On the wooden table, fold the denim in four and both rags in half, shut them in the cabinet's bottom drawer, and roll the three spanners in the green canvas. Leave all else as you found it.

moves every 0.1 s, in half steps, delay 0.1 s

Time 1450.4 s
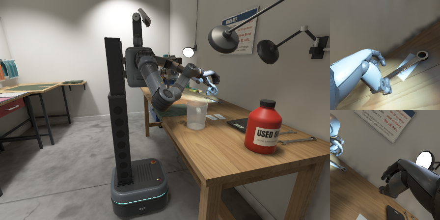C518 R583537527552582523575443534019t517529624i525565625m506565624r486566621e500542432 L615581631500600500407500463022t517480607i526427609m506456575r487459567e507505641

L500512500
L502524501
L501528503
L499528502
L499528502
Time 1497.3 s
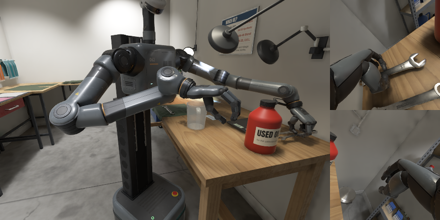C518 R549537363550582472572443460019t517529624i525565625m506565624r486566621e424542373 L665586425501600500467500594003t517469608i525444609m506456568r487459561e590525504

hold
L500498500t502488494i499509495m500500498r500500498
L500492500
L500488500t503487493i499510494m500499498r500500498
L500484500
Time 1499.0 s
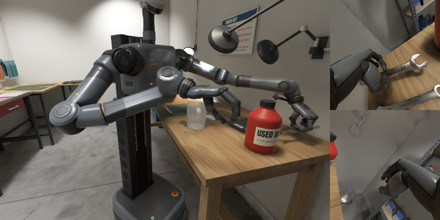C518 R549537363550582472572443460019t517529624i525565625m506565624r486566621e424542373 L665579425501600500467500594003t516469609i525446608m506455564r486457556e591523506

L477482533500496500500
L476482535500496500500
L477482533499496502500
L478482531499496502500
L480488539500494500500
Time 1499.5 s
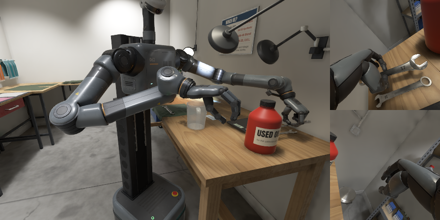C518 R549537363550582472572443460019t517529624i525565625m506565624r486566621e424542373 L658575434500600500463500593003t516469609i525446608m506455564r486457556e590523523

L483494547500492500500t505485491i499507497e489488557
L484498550499490502500
L484498550499490502500
L486498551500490500500
L486498551500490500500
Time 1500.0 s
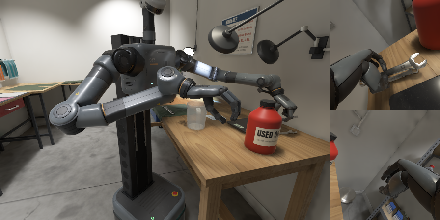C518 R549537363550582472572443460019t517529624i525565625m506565624r486566621e424542373 L654574445500600499456500590003t516470609i525445608m506455564r486457556e587521535

L483498552500490500500
L484498550500490500500
L484498550502490501500
L484498550502490501500
L484498550499492502500
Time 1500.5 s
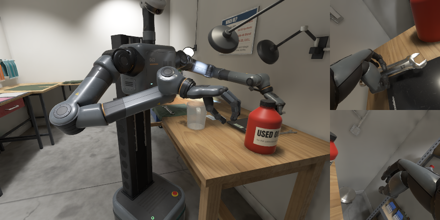C518 R549537363550582472572443460019t517529624i525565625m506565624r486566621e424542373 L650573459500600500448501585003t516470609i525445608m506455564r486457556e581517549

L484498550499490502500
L486498551500490500500
L484498550500490500500
L484498550500490500500
L486498547500492500500t505485490i499507498
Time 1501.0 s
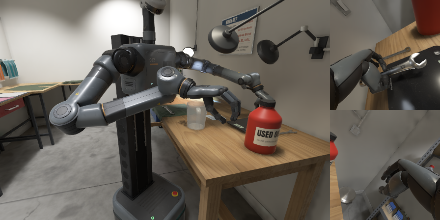C518 R549537363550582472572443460019t517529624i525565625m506565624r486566621e424542373 L646573473500600499440501580003t516470609i525445608m506455564r486457556e574508560

L489500530502494501500
hold
hold
hold
hold
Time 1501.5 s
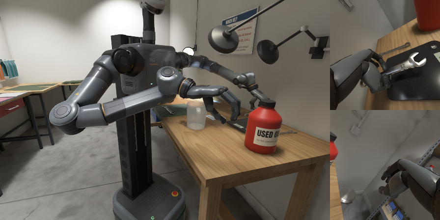C518 R549537363550582472572443460019t517529624i525565625m506565624r486566621e424542373 L644573480500600500436500577003t517469609i525444610m506455564r486457556e571502564

Li499511494 B494500500
B484500500
Lt502491496i499511493 B471500500
L495494506498500499500t501495498i499508494m500500501r500500502 B460500500
Lt501497500i500507495m500501503r500501503 B450500499
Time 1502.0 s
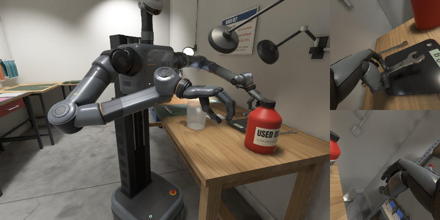C518 R545538366550582473572443460019t517529624i525565625m506565624r486566621e419542377 L640574483499600500436499577003t518467606i525441612m506455564r486457556e566502568

Lm500501504r500501504 B443500499
B438500499
Lt501495498m500500503r500501503 B436500499
L497496501 B437500499
Lt501493497i499507496r500500501 B439500499
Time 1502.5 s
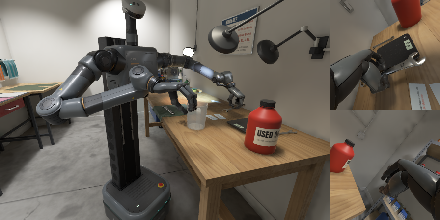C518 R520537386550582472572443460019t517529624i525565625m506565624r486566621e394542397 L615573503500600500436500577004t518469608i525442611m506456568r487458560e542502587

B444500499
Lt501492497i499508495m500500499r500500499 B452500499
B461500500
Lt502491496i499509494m500500498r500500498 B472500500
B485500500
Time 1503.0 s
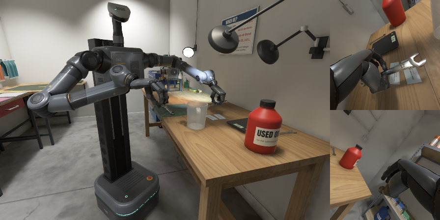C518 R497537404550582472571443460019t517529624i525565625m506565624r486566621e372542415 L592573521500600499437501577003t517469608i525443610m506456568r487459561e520502605

Lt502489495i499510494m500500498r500499498 B495500502
B499500508
Lt503488494i499511493m500500498 B499500519
B497500531
R497496505 L497498505t503487494i499512492r500500498 B496500541
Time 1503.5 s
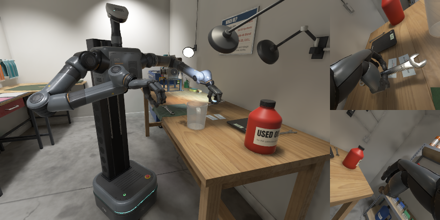C518 R497538408550582473573443461019t517529624i525565625m506565624r486566621e371542416 L590573526500600500435500576003t517469608i525443610m506456566r487458559e515502609

L497498505 B495500549
R502500501 Lm500499499r500499498 B494500556
L500500500 B493500562
L499498502 B492500569
R499498502 B491500574
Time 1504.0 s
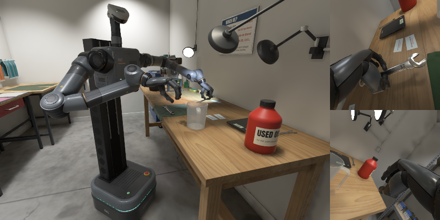C518 R517537430555582485579443478019t517529624i525565625m506565624r486566621e395542410 L582573566500600500420500560004t517469608i525443609m506455564r486457556e488502632

B491499579
R499500502 L499498502 B491499581
B492499581
B491499580
B491499579
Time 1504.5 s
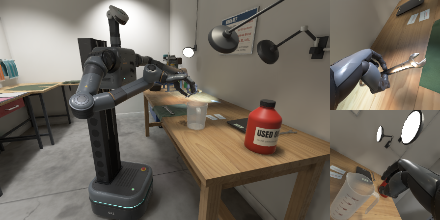C518 R536537466557582501582443502019t517529624i525565625m506565624r486566621e425542411 L558573615500600499406500534004t517469608i525443609m506455564r486457556e448501651

B492499575
B492499571
L501500498 B493499564
B494500557
B495500549
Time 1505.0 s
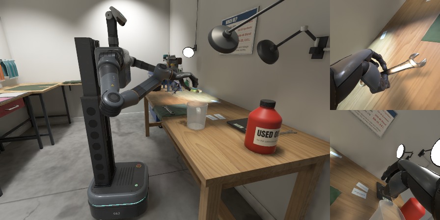C518 R543537501555582516578443524019t517529624i525565625m506565624r486566621e450542419 L524573651500600499400500508004t517469608i525443609m506455564r486457556e411501656

L501498498 B495500541
R499500497 L501498498 B496500531
L502498496 B497500521
R500500496 B499500511
L504498497
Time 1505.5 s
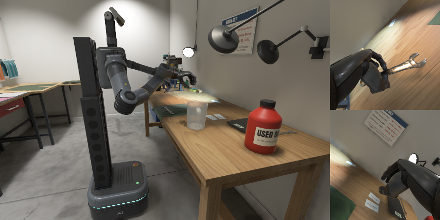C518 R542537518552582523575443533019t517529624i525565625m506565624r486566621e459542423 L506573664500600499400500496004t517469608i525443609m506455564r486457556e396502656

hold
hold
hold
hold
L499500470500498500500
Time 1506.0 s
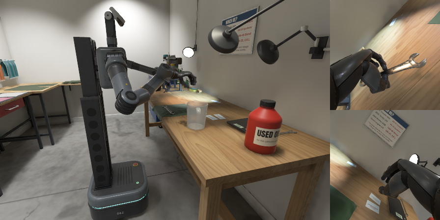C518 R543537518552582523575443534019t517529624i525565625m506565624r486566621e459542423 L506573664500600500400500495004t517469608i525443609m506455564r486457556e395502656

L499500439500494500500t503488494i499510494m500500499
L499500426500492500500
L499500426500494500500t503489495
L500500428500494500500i499510495
L499502430500494500500i499509495
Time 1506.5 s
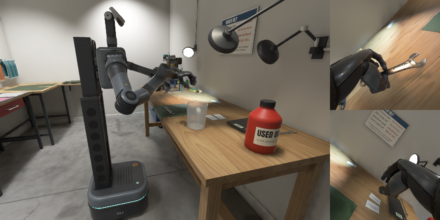C518 R543537518552582523575443534019t517529624i525565625m506565624r486566621e459542423 L506573650500600500400500491004t517469608i525443609m506455563r486457556e394505655

L499502430500494500500
L499500430498492499500
L500500428498492499500
L500502428500494500500
L498502428500494500500
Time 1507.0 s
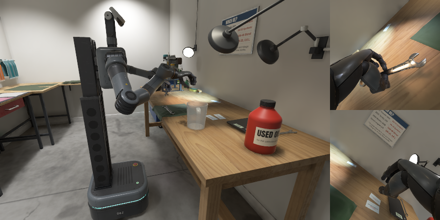C518 R543537518552582523575443534019t517529624i525565625m506565624r486566621e459542423 L506574631501600500401501484004t517469608i525443610m506455563r486457556e395515654

L499500430500494500500
L499500430499494502500
L499502430499494502500
L499502430500494500500
L499500430500494500500
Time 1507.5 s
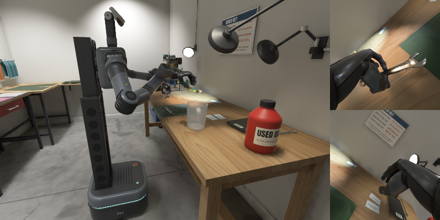C518 R543537518552582523575443534019t517529624i525565625m506565624r486566621e459542423 L505574611500600500402500478004t517469608i525443610m506455563r486457556e401527651

L501502431500492500500
L502504432500490500500
L502504432500490500500
L503504435498492499500e548536470
L503504435498492499500e547534468
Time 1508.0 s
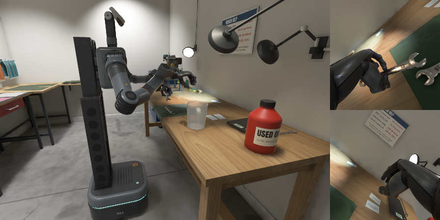C518 R543537518552582523575443534019t517529624i525565625m506565624r486566621e459542423 L506575593500600500405500470004t517469608i525443610m506455563r486457556e413540643

L503504435499492502500e548536461
L503504435499492502500e548534457
L503504435500490500500e547532454
L503504435500490500500e546530452
L504504433500492500500e545526449
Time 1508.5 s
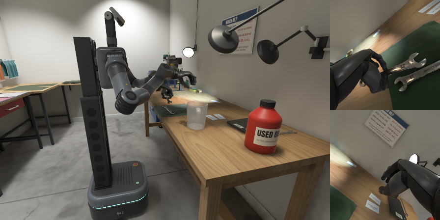C518 R543537518552582523575443534019t517529624i525565625m506565624r486566621e459542423 L506576575500600500407500462004t517469608i525443610m506455563r486457556e426550633

L503504435500492500500e544524448
L502504436498492499500e541520449
L501504449498494499500e529514459
L501504462500498500500
L499504470
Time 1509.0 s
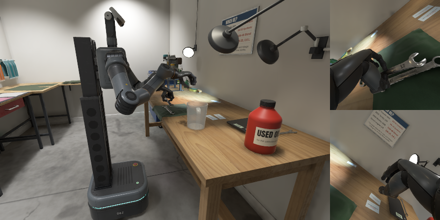C518 R543537518552582523575443534019t517529624i525565625m506565624r486566621e459542423 L507578558500600500411500455004t517469608i525443610m506455563r486457556e436556620

L498506472
L499506470
L501504471
L500502482
hold
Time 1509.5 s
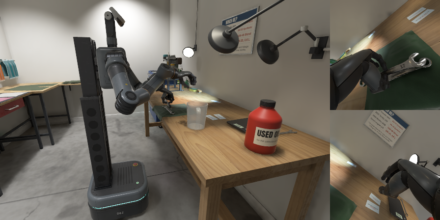C518 R543537518552582523575443534019t517529624i525565625m506565624r486566621e459542423 L507579549500600500410500455004t517469608i525443610m506455563r486457556e440557613

hold
hold
hold
L502506501
L502514501
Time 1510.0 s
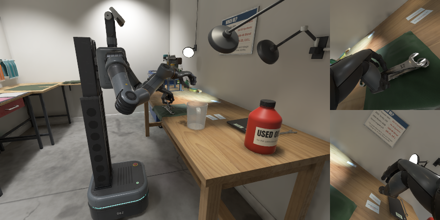C518 R543537518552582523575443534019t517529624i525565625m506565624r486566621e459542423 L507580549500600500410500455004t517469608i525443610m506455563r486457556e440557613

L502518501
L502518501
L503518504
L503516504
L502510501
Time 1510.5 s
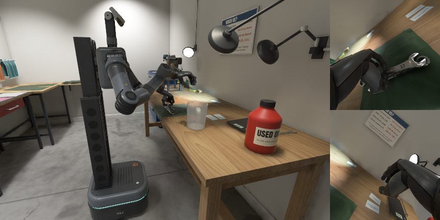C518 R543537518552582523575443534019t517529624i525565625m506565624r486566621e459542423 L508585550500600500411500455004t517469608i525443610m506455563r486457556e438558614

L500502500
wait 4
L500500500
L500502500
L500504500
hold
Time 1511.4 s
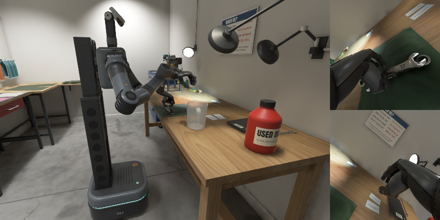C518 R543537518552582523575443534019t517529624i525565625m506565624r486566621e459542423 L508586550500600500411500455004t517469608i525443610m506455563r486457556e438558614

L500502500
L500504500
L498504499
L498504499
L500504500
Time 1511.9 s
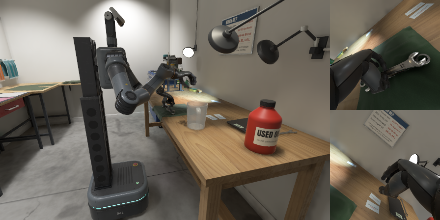C518 R543537518552582523575443534019t517529624i525565625m506565624r486566621e459542423 L508587550500600500411500455004t517469608i525443610m506455563r486457556e438558614

hold
L499502502e503496504
L499504502e503496504
L500504500e502498501
L500504500
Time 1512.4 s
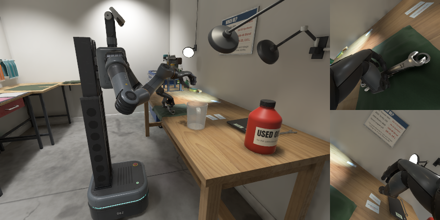C518 R543537518552582523575443534019t517529624i525565625m506565624r486566621e459542423 L508588550500600500411500455004t517469608i525443610m506455563r486457556e438558614

L500502500
L500502500
L500504500
hold
L500498500
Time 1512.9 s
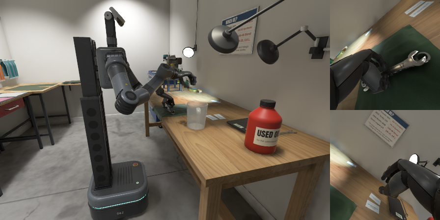C518 R543537518552582523575443534019t517529624i525565625m506565624r486566621e459542423 L508589550500600500411500455004t517469608i525443610m506455563r486457556e438558614

hold
L500500500
hold
hold
hold
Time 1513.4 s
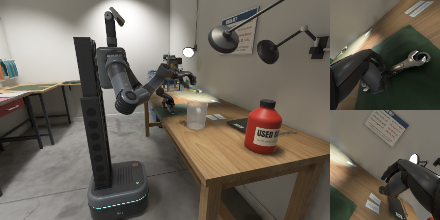C518 R543537518552582523575443534019t517529624i525565625m506565624r486566621e459542423 L508589550500600500411500455004t517469608i525443610m506455563r486457556e438558614

L500500500t503490495i499508495
Lt502496498i500504498
Lt500501500i500499500
hold
Lt500502500i500498500
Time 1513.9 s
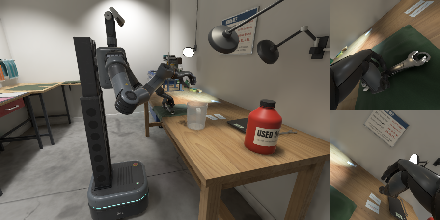C518 R543537518552582523575443534019t517529624i525565625m506565624r486566621e459542423 L508589550500600500411500455004t517470608i525443610m506455563r486457556e438558614

hold
Lt500501500i500497500m500501502r500501502
Lt500501500i500495500m500501506r500502506
Lt500499499m500502507r500503507
Li500498499m500501507r500502507
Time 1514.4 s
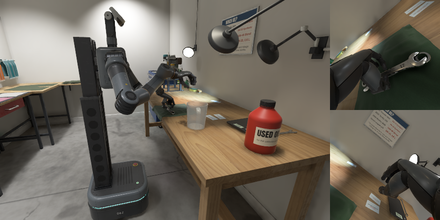C518 R543537518552582523575443534019t517529624i525565625m506565624r486566621e459542423 L508589550500600500411500455008t517471608i525438610m506456567r487459560e438558614

Li500499499m500500506r500501505
Lt500502500i500498500r500500503
Lm500499503
Li500498500
Lm500500501
Lt500503500i500497500
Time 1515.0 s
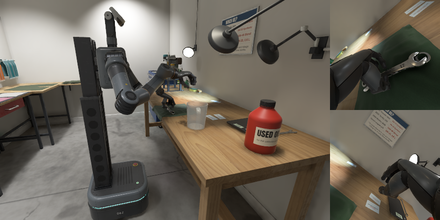C518 R543537518552582523575443534019t517529624i525565625m506565624r486566621e459542423 L508589550500600500411500455011t517473608i526435609m506456575r487460566e438558614

hold
hold
hold
Lt500504500i500496500
hold
Lt500503500
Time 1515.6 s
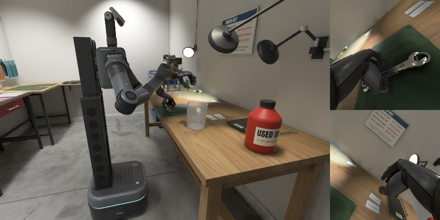C518 R543537518552582523575443534019t517529624i525565625m506565624r486566621e459542423 L508589550500600500411500455017t517477607i526431609m506456575r487460566e438558614

hold
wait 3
L500486500
L500470500
L500464500500498500500
L500466500
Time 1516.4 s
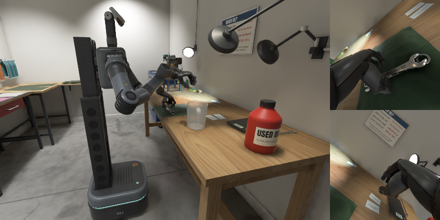C518 R543537518552582523575443534019t517529624i525565625m506565624r486566621e459542423 L508586550500600500410500455020t517478607i526429609m506456575r487460566e438558614

L498466499
L500468500
L500480500
hold
hold
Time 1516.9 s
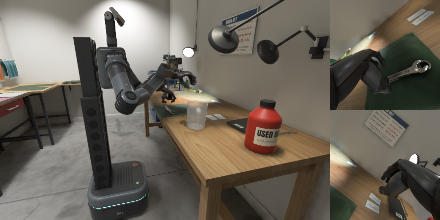C518 R543537518552582523575443534019t517529624i525565625m506565624r486566621e459542423 L508578550500600500411500455020t517478607i526429609m506456575r487460566e440557612

hold
L504498533500506500500t500499500i500501499
L507496566500512500500t501497500i500504499m500500499e472480562
L509494580500514500500t500498500i500502500m500499500e464474573
L509494580500514500500i500502500m500500499e460472567
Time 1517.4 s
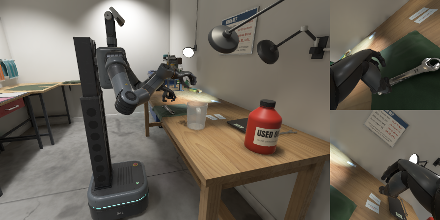C518 R543537518552582524575443534019t517529624i525565625m506565624r486566621e459542423 L509577559500600500408500460017t517477608i526431608m506456575r487460566e438555619

L508494578500514500500t500495499i500504499m500500498r500500498e458470562
L509494576500514500500t500501500i500501500m500501500r500500501
L509494576500514500500t500498499i500504499m500500499r500500499
L508494578500512500500t500501501i500498501m500500502r500500501
L510494579500512500500
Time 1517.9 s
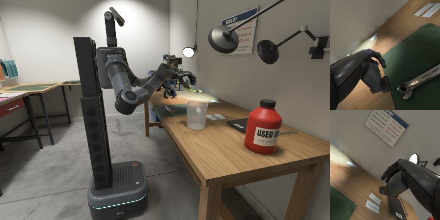C518 R543537518552582523575443534019t517529624i525565625m506565624r486566621e459542423 L512576582500600500404500473013t517475607i526434608m506456574r487460566e424545638

L511494577500514500500r500500501
L509496576500514500500t500501500e460452540
L508496578500514500500t500500499i500501500
L512496580501514498500i500501500
L515498579500514500500
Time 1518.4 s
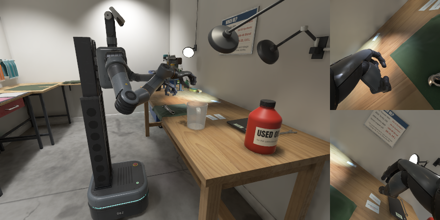C518 R543537518552582523575443534019t517529624i525565625m506565624r486566621e459542423 L515575603500600500401500487014t517475607i526433609m506456575r487460567e413533648

L515500577500514500500
L516500580500514500500
L515500579500516500500t500500501
L515498579500516500500
L515498579500514500500
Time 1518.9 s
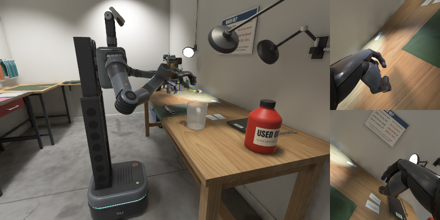C518 R543537518552582523575443534019t517529624i525565625m506565624r486566621e459542423 L519575625499600500400499501014t517475608i526433609m506456575r487460567e409522653

L516498580501514498500
L515500577501516498500
L515500579500516500500
L515498579500514500500
L515500574500514500500
